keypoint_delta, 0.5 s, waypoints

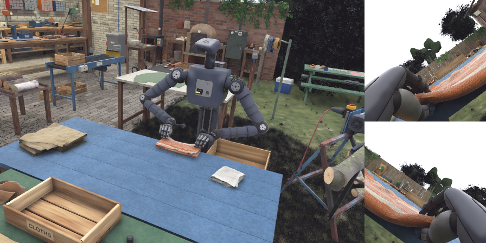R -41 793 1623, -13 57 -81, -9 -82 -57, 18, tips 15 26 125, 21 60 126, 4 59 126, -12 57 121, -28 90 109. L 164 795 1536, -49 57 -65, 35 82 45, 13, tips 15 -30 124, 21 -58 126, 4 -58 125, -13 -61 121, -27 -60 109. Base. Camera 1621, 3 38 93, 100 -9 0

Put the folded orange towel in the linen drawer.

R499502500499485489503514509t500511499i500487499m500490499r500491500l500499500 L501503499495489494505510506t500490500i500511499m500510500r500509500l500510500
